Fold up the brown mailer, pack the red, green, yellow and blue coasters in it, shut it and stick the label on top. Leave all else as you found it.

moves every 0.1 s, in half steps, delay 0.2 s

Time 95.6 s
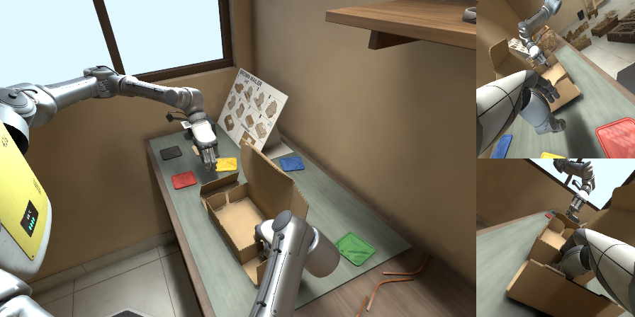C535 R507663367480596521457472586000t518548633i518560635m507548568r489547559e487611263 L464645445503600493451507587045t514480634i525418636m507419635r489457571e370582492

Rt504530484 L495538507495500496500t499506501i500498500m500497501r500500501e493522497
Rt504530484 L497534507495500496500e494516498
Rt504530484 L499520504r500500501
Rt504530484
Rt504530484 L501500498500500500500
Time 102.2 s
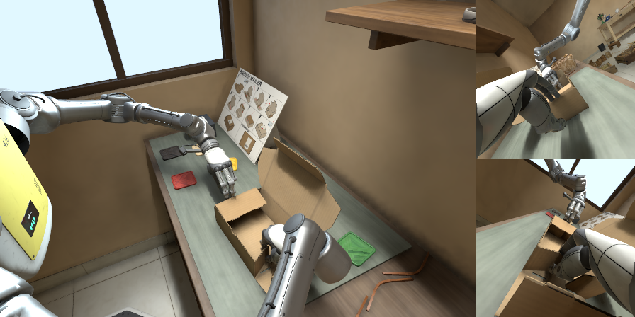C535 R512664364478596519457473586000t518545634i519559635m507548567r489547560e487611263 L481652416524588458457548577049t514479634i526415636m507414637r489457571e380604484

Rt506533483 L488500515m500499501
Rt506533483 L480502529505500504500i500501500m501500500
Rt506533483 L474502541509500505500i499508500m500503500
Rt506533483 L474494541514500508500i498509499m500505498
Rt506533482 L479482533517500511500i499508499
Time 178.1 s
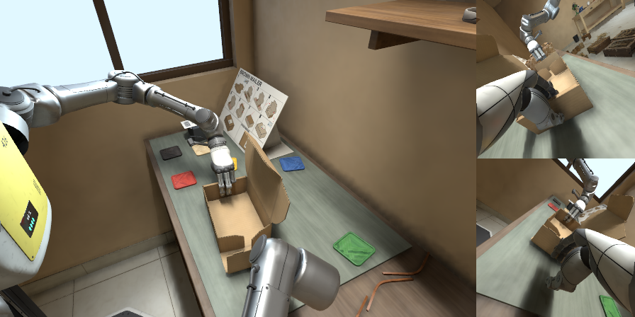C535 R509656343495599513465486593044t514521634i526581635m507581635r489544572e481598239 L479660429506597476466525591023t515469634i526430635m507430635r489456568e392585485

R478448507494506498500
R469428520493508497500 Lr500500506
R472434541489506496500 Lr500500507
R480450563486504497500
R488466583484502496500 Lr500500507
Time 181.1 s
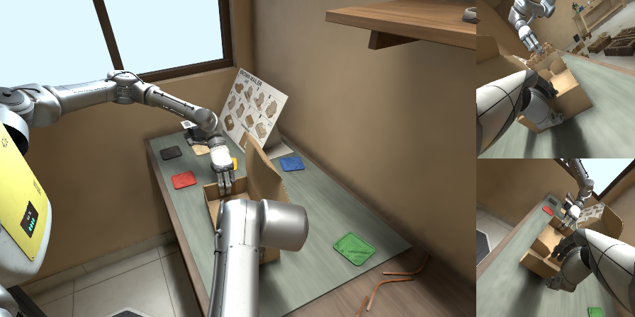C535 R502640351499600507471493595044t514521634i526581635m507581635r489544572e484592241 L478660429507597476465525590022t515468634i526430635m507430635r490457571e392585486

R503572486506500502500
R501558496
R500530500
Lr500499507
hold
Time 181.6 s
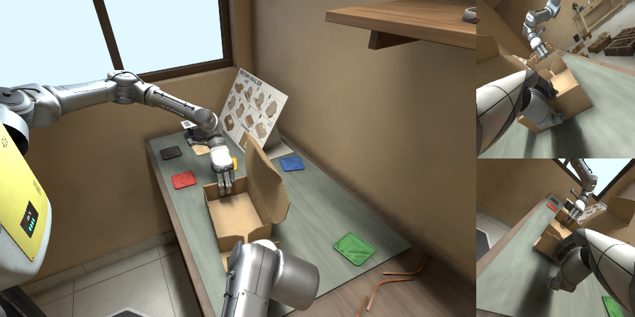C535 R503656343497599513471486595044t514521634i526581635m507581635r489544572e478599236 L479660429507597476465525590022t515468634i526430635m507430635r489457570e392585486

hold
R498522506492500499500
R496542509486500497500
R498546512487500495500 Lr500499508
R498536512489500496500
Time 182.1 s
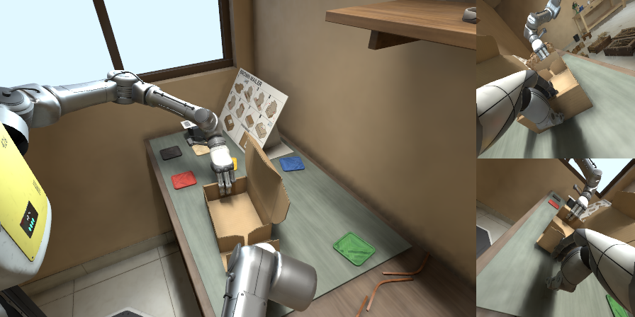C535 R503660344497599510471490595044t514521634i526581635m507581635r489544572e478600237 L479660429507597476465525590022t515468634i526430635m507430635r489457570e392585486

R494520517
R494506521
R495500519504500501500m500505501
R495496513512500502500m501510502
R497494507518500505500m501511503 Lr499499508
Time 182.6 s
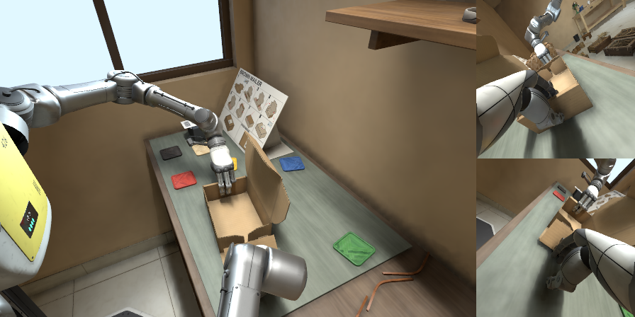C535 R502666347499600504471496596040t514521634i526581635m506572633r489544572e480604242 L479660429507597476465525590022t515468634i526430635m507430635r490457570e392585486

R498492506523498507500m501511503
R497492507527498508500m500510503e487508489
R496490511528500511500i500504501m500511503
R494488515526500510500m500513503
R494486521525500507500i501506501m500514503 Lr500499509
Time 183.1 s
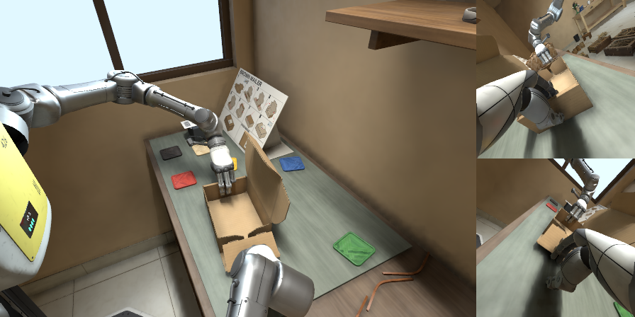C535 R502664349494597522471477593040t514521634i525577635m507576634r489544572e477606239 L479660429507597476465525590022t515468634i526430635m507430635r489457570e392585486

R492486527517500506500m500515503
R490486532511500504500i501508501m500516503
R488488538507500503500m500517503
R485490544i501509501m500518503
R487496546501498503500i501509501m500517503
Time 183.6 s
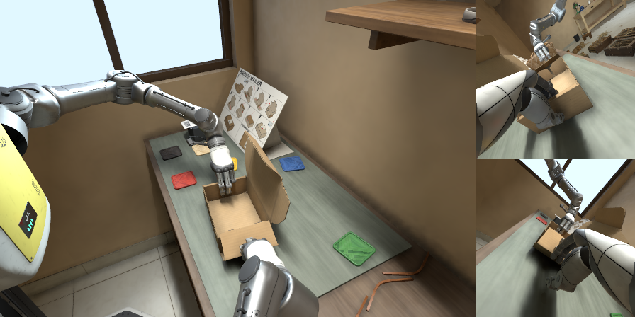C535 R500658353489591540473459587040t514521634i525577635m507577634r489544572e474610238 L479660429507597476465525590022t515468634i526430635m507430635r489457571e392585486

R487498544501498503500i500502500
R493494525i500497499m500501500
R497496507i499495499m500497500 L497524497r500499508
Rm500496500
Ri500498500m500494499
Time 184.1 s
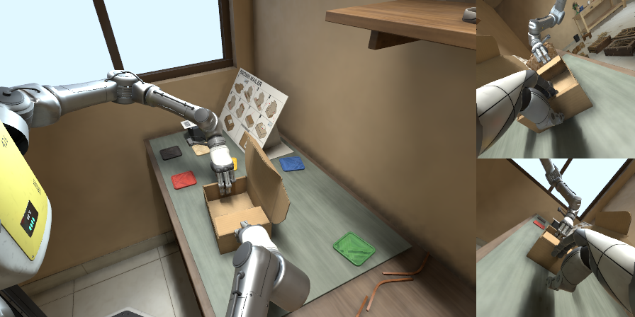C535 R498656362487590542473456586051t514521634i526583636m507592637r489544572e476612243 L478660429507597476465525590022t515468634i526430635m507430635r489457571e392585486

Rm500494499
Rm500494499
Rm500495499 Lr501499507
Rm500495499
Rm500495499
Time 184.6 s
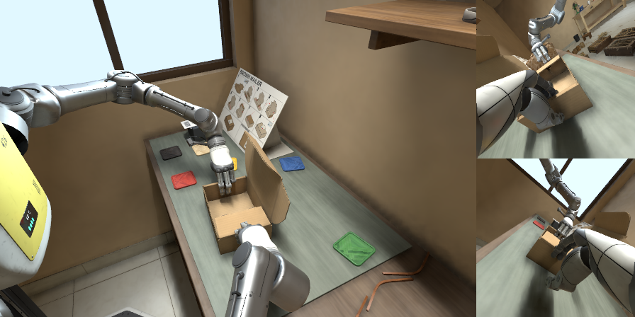C535 R498656362487590542473456586046t514521634i526581635m507585636r489544572e476612243 L478660429507597476465525590022t515468634i526430635m507430635r489457571e392585486

hold
Rm499496500
hold
Lr499500507
R502502494506502502500
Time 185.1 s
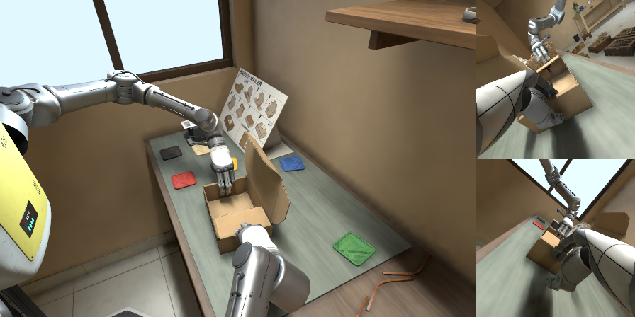C535 R498656362488590542473456586044t514521634i526581635m507581635r489544572e476612243 L479660429507597476465525590022t515468634i526430635m507430635r490457571e392585486

R506500485515502506500m500498500
R506496485523500507500 Lr499499508
R504494491529500509500m500502500
R501494496531500510500
R499496502528500511500m500502500
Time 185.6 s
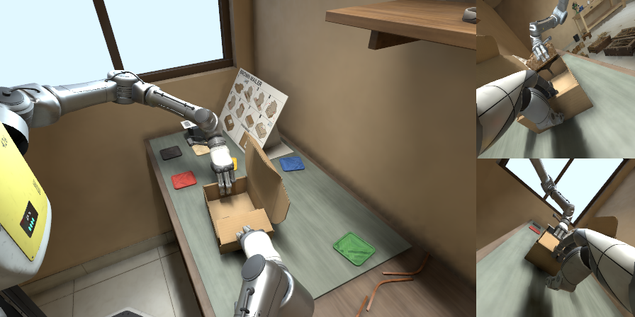C535 R498655360485583553475444579042t514521634i526580635m506578635r489544572e472616240 L479660429507597476465525591022t515468634i526430635m507430635r489458570e392585486

R499498504519500507500
Rm501501500e498508506
hold
hold
hold
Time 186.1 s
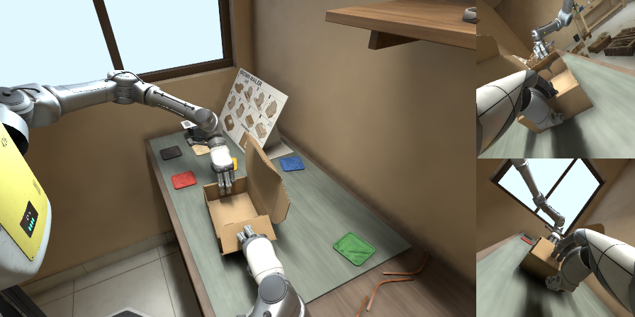C535 R498654360480572567479431569043t514521634i526580635m507580635r489544572e465626242 L479660429507597476465525590022t515468634i526430635m507430635r489458570e392585486

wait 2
R501502503
hold
Ri499501500 Lr500498508
hold
Rm499501501
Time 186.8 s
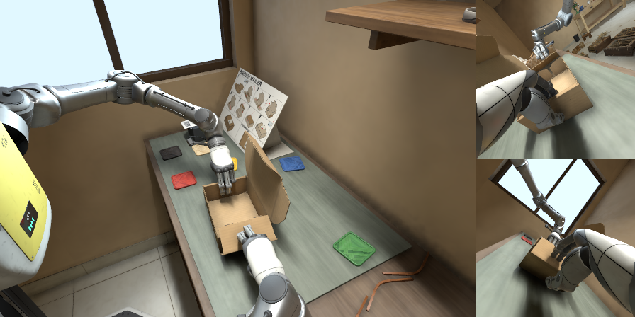C535 R498654360480572567479431569044t514521634i525581635m507580635r489544572e465625242 L479660429507597476465525590022t515468634i526430635m507430635r489457570e392585486

R498500506
R494498521i501499500
R489494534498498499500
R488490538494498498500
R491488535491500496500
R492486531486502497500 Lr500499508
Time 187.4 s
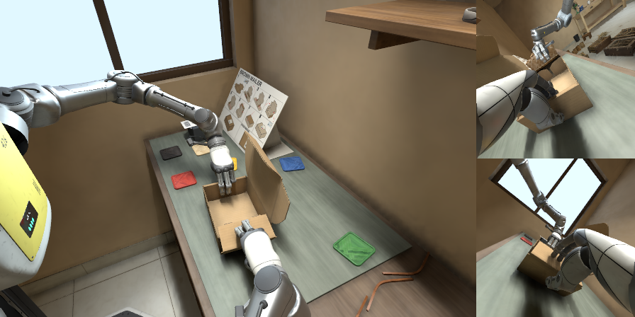C535 R496653365480573566478431569044t514521634i526580635m506581636r489544572e467626244 L479660429507597476465525590022t515468634i526430635m507430635r489457571e392585486

R490488531482502495500
R489492534479500492500
R488496536478500491500e548452525
R488504538479500494500m501499499e544458532
R490508531482500495500
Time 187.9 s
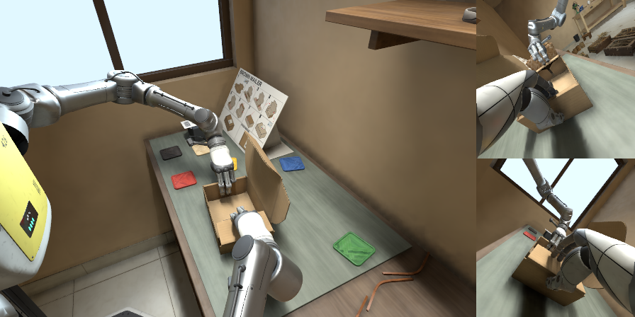C535 R494651374484583554475444579045t514520634i526580635m506581636r489544572e475618248 L479660429507597476465525590022t515468634i526430635m507430635r490457571e392585486

R495506518491500496500
Rt500502499
hold
hold
R499506502493500497500t500500501i500497500m500501500
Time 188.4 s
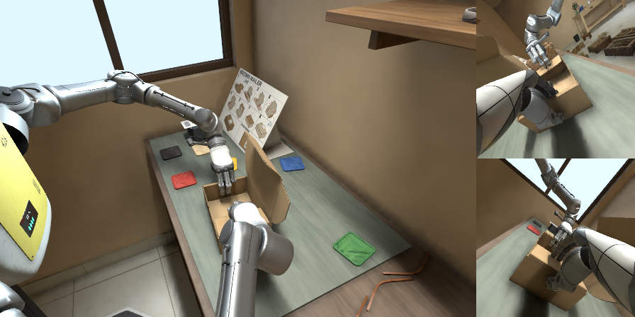C535 R492652378487588545474453585044t514520634i526580635m507581635r489544572e482611253 L479660429507597476465525590022t515468634i526430635m507430635r490457571e392585486

R499510504484500496500i500495500
R501514503481500495500t500499500
R501514503479500492500t501509499i499499500m499497500r500500499
R500516500479500492500r500500498
R501514498481500495500t500508499i499499499m500496499r500500497
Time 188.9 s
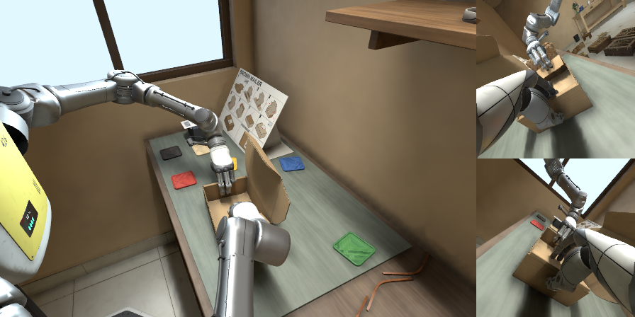C535 R493655378489593535473464589043t513519634i526576635m507581635r489544572e485609255 L479660429507597476465525590022t515468634i526430635m507430635r490457571e392585486

R501512498482500495500t500504499i500495499m500496499
R501512498485502494500t499503499r500500498 Lr499500507
R501510498489502496500t499502500m500498500
R501510496491500496500t499502500i500498500
R501508498490500498500t500503500m500499500
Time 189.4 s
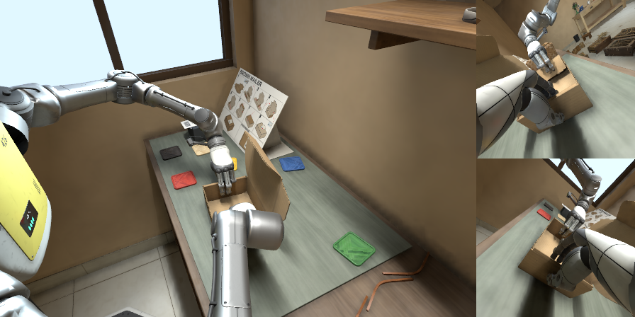C535 R493658377495598520472480594031t515527633i525573634m507575634r489544568e488606259 L479660429507597476465525590022t515468634i526430635m507430635r489457571e392585486

R501506498490500498500t500504499m500498500
Rt500504499i500498500 Lr501500508
Rt500503500m500498500
Rt499502500i500497500
Rt499502500m500498500 Lr500499507
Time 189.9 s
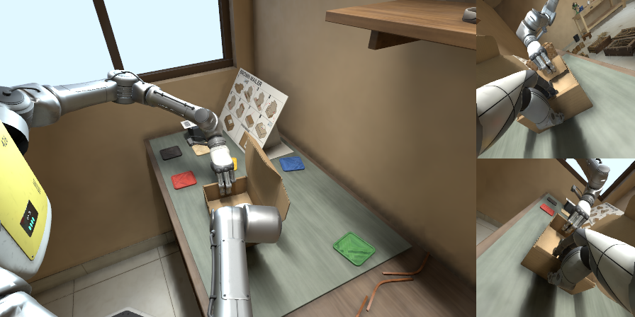C535 R493659377496599513471486595026t516532633i525573635m507574634r489544568e489605262 L479660429507597476466525591022t515468634i526430635m507430635r489457571e392585486

Rt500504500i499496500m500497500
Rt500505499i499495499m500496499r500501499
Rt500507498i499494499m500496499
Rt500508498i500493499m500495499r500501498
Rt500509498m500495499
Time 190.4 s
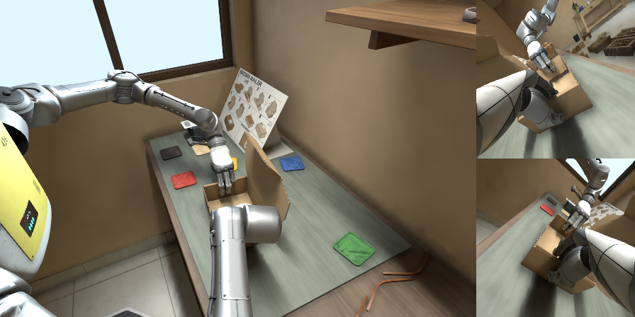C535 R493659377496599513471486595022t516533633i525571635m507571634r489544567e489605261 L479660429507597476466525591022t515468634i526430635m507430635r490457571e392585486

Rt500510497i499493498m500495498
Rt500512497i499492498m500494498r500500499
Rt500513496i499491497m500493498 Lr499499507
R501498498510500502500t501514496r500500499
R501494498523500507500t501515495i499490497m499493497r500500498
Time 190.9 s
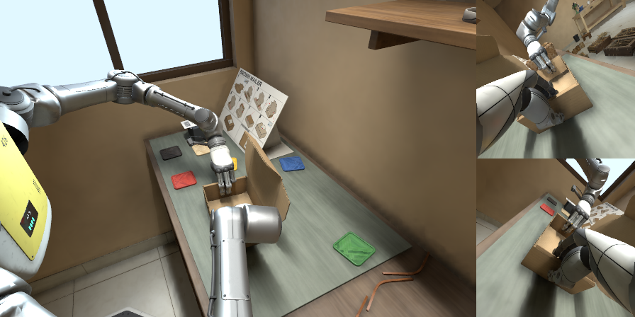C535 R493659377496599513471486595019t516535633i526569635m507570634r489545565e489605261 L479660429507597476466525591022t515468634i526430635m507430635r490457571e392585486

R501492496531500510500t501517495m499492497r500501498
R502494494531500510500t501518494i498490497r500501497
R502498494527500508500t501518494i498492498m500494498
R501502496523500507500t501517495r500501498
R500508500516500504500t501515496i499492498
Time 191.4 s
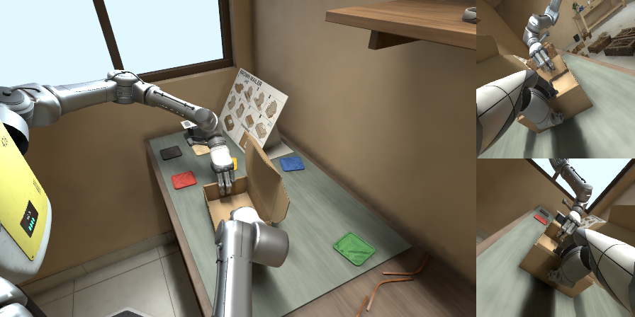C535 R493658376490594533473465590017t516535633i526567635m507568634r489546562e485608255 L479660429507597476465525590022t515468634i526430635m507430635r489457570e392585486

R499518504t500514496m500494498e495512502
R498524506t500514496i499493498m499495498r500500499 Lr500499508
R496532509t500514496
R496534511494500500500t501513497m499494498 Lr501499508
R498534512484500498500t500512497
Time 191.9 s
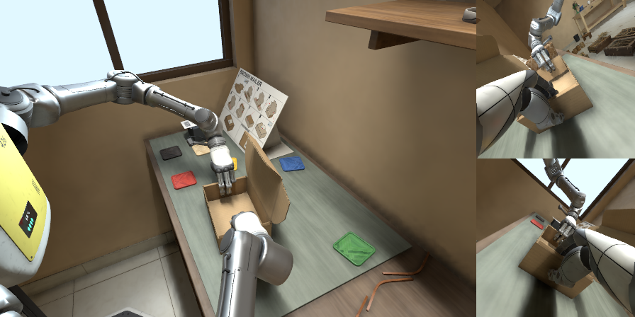C535 R493659376489590542474456586016t516536633i525568635m507568634r489547561e482611252 L479660429507597476465525590022t515468634i526430635m507430635r489457570e392585486

R497534514478500496500t500511497
R495536513475500497500t500511497
R496536511474498496500t500511497 Lr499499508
R496534511474498496500t500510497
R496534509479500498500t500510498m500498499
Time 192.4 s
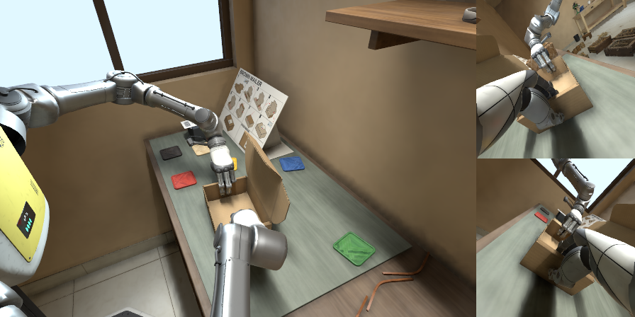C535 R494660376494595529472470591011t517538632i525565634m506565634r489547558e485608255 L479660429507597476465525590022t515468634i526430635m507430635r490457570e393586485

Rt500510497
Rt500510498
Rt500510497
Rt500510497
Rt500511497
Rt500510497
R496520505495500509500t502520493i499494498m500496498r500500503
R499508504495498513500t502527489i499491496m500493496 Lr499498507
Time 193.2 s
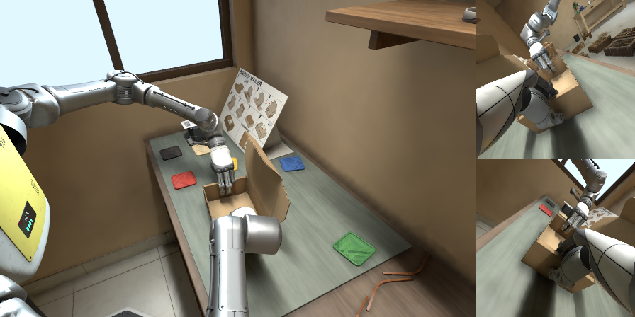C535 R494661376498598520471481594008t517537632i524561633m506562632r489547558e488606259 L479660429507597476465525590022t515468634i526430635m507430635r490457571e392585485

R498502506495498513500t503527488
R498498506t503529487i499490496m500492497
R498496506t503530487r500500501 Lr500499508
Rt503530487i498489496m499492497
R496498505t503531487m499491497
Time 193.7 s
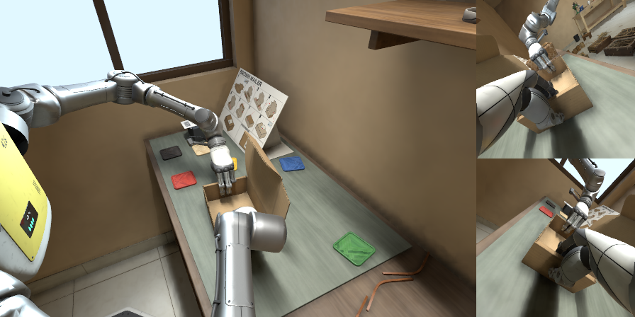C535 R494660376493598517471481594005t517539632i525559633m507560631r489547559e489605260 L479660429507597476465525590022t515468634i526430635m507430635r489457570e392585486

Rt503531486 Lr500499509
Rt503531486
R498502506t503531486
R498504506t503531485i499489495
Rt503531486
Rt503531486
Rt504531486
Rt504531486
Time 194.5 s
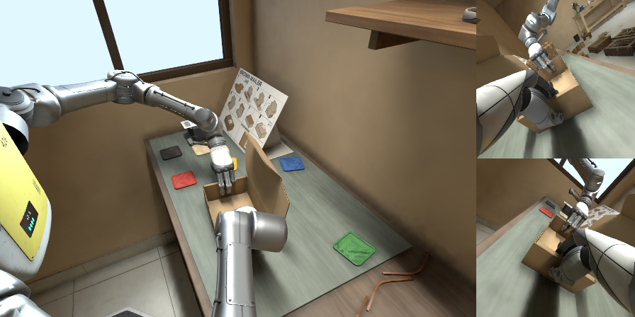C535 R494660376493598517471481594004t517539633i525559633m506559632r489547560e489604260 L479660429507597476465525590022t515468634i526430635m507430635r489457570e392585486

R498506506t502524490i498493497m500495497
R498514506t502519493i499495499m500498499
R498520506t501515495i499497499m500499500
R498526506t501512496i500498499m500500501
R496530505t501510497i500499499m500501500 Lr500499508
R496534505t500509498i499500500m500501500
Rt500508498i500501500m500502500
R497532503t500508498i500501501m500502501
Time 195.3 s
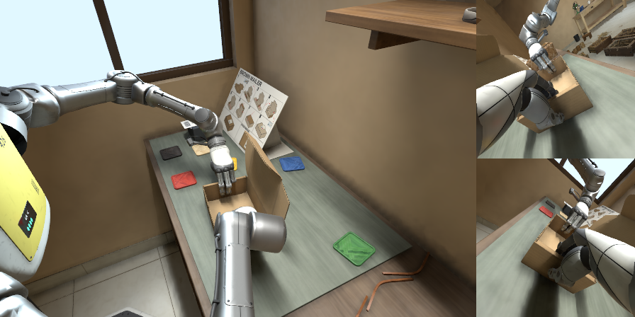C535 R494661376494598518471481594006t516537633i525559633m507560633r489547559e488605260 L479660429507597476465525590022t515468634i526430635m507430635r489457571e392585485

Rt501508498
Rt501508499
Rt501508498
Rt501508498
Rt501508498r500499502 Lr499500508
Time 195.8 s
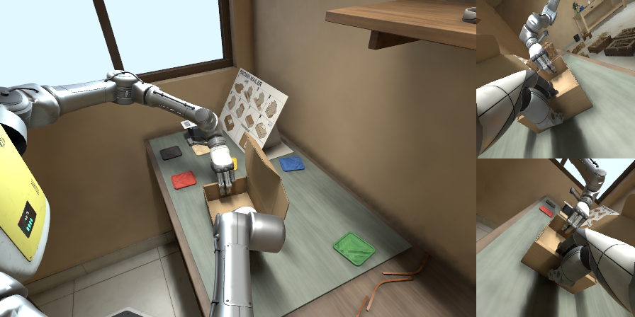C535 R494661377495598518471481594010t516535634i525560634m507562634r489547559e488606261 L479660429507597476465525590022t515468634i526430635m507430635r490457571e392585485

Rt501508498i500501500
Rt501508498m500501500r500499503
Rt501508498
Rt501508498
Rt501508498
Rt501508498 Lr500499507
Rt501508498
Rt501508498
Rt501508498
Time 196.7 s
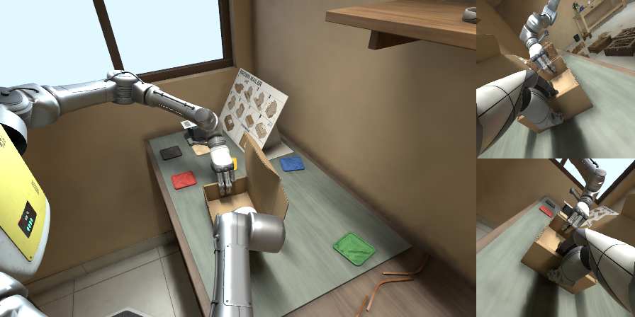C535 R494661377495598518471481594011t516535634i525561634m507563634r489547558e488606261 L479660429507597476465525590022t515468634i526430635m507430635r489457571e392585485

Rt501508498
Rt501508498 Lr501499507
Rt501508498
Rt501507498 Lr500499506
Rt501507498
Rt501508498
Rt501508499
Rt501508499
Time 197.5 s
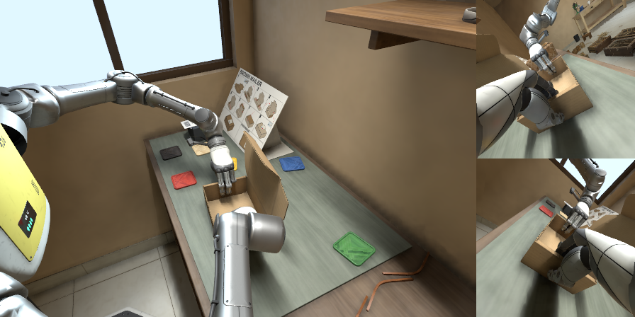C535 R494661377495598518471481594011t516535634i525561634m507563634r489547558e488606261 L479660429507597476465525590022t515468634i526430635m507430635r489457571e392585485

Rt501508499
Rt501508498
Rt501508498
R497526501t501511497i500498500m500499500 L495522496t501497500i500502500m500502500r500499503
R498522499495500507500t501515496i500496499m500497499 L494518498503506508500t501495500i500505500m500505500r500499501
R497516497493502506500t501515496r500500502 L494514500505508508500t501495500r500500501
R497510497t501514496 L492510499506506507500t500500499i500505500m500505500
R497506497493500506500t501513496 L491506501507506505500t500501499i500505500m500505500
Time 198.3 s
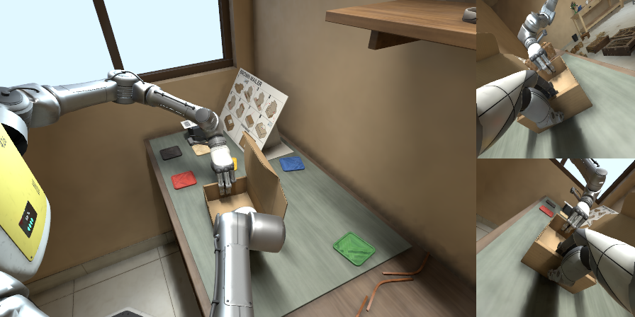C535 R494661377495598518471482594008t516536634i525559634m507561633r489547559e488606260 L479660429506597478467523592016t516466635i526433635m507433635r489456569e393585485

R497500497494500504500t501515496i499497499m500497500 L489502500509506505500t500501500i500505500m500505500
R495496496t501514496i499496499 L487500499507504505500t500501500i499505500m500505500
R492496493497496503500t501513496i499495498 L480500490503500503500i499502500m500501500
R487498489499492504500t501513496i499493498m500495498 L470502484501494503500t500496499i499502499m499502499r500499500
R486498486499490502500t501513496 L463502479501490503500t501491498i499504498m499504498r500499498
